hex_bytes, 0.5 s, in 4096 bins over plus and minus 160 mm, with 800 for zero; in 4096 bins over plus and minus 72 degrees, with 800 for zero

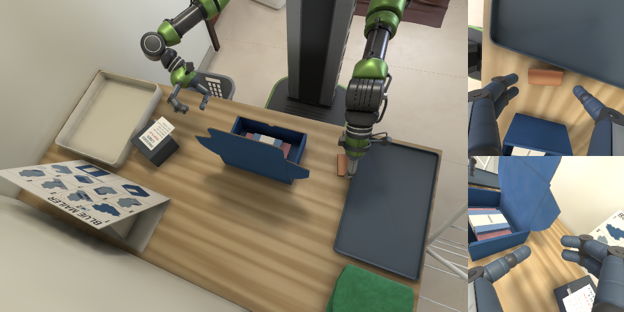R -264 713 473, 24 31 -92, -75 -54 -38, 42, tips 0 -30 129, 12 28 130, -12 29 130. L 186 819 321, 0 100 0, -14 0 -99, 86, tips 0 52 145, 12 -51 147, -12 -51 147. Base. Camera 884, -17 90 39, 98 19 0

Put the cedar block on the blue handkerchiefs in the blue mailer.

800800800800800800AAF8008008008008008008008008007D37C9A1280180180F504800800800800800800800800800800800800
